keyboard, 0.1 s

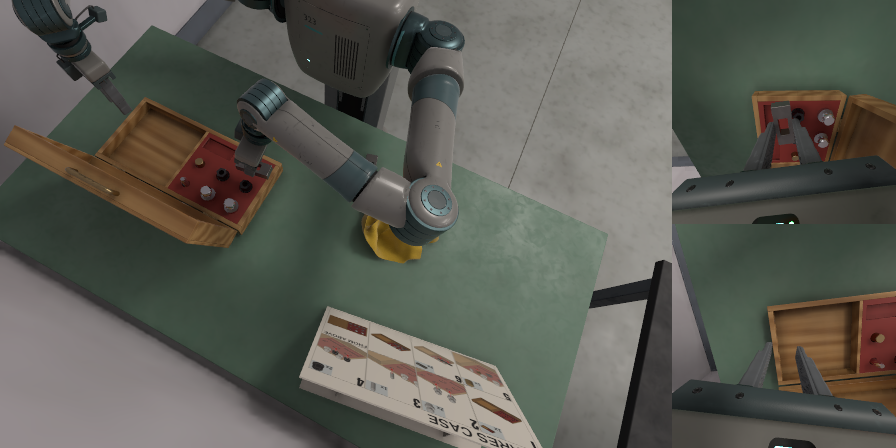R -515 773 590, 0 100 0, 74 0 -67, 44. L -168 783 428, -24 97 8, -33 0 -95, 32. Base. Camera 900, 4 94 33, 100 -4 0

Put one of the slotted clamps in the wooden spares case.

L> a2 f10 w5 x31
